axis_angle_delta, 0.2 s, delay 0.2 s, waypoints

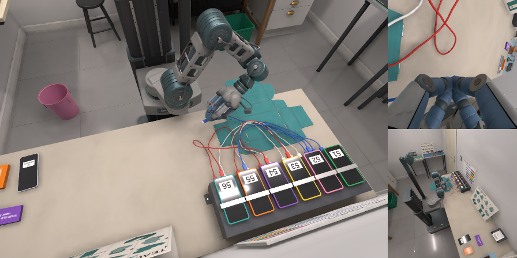R 335 163 935, 18 -74 -65, -58 -61 54, 0, tips 0 -8 158, 9 0 159, 0 8 158, -10 0 158. Base. Camera 779 -64 1668, -47 17 -86, 29 96 2

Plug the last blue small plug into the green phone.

position: 2.0 2.4 3.1; rotation: -0.03 -0.02 1.00 13.6; thumb: 0.0 3.1 -2.3; index: -4.2 0.0 -3.7; middle: 0.0 -4.2 -3.6; ring: 4.2 0.0 -3.6
base: 0.0 0.0 0.0
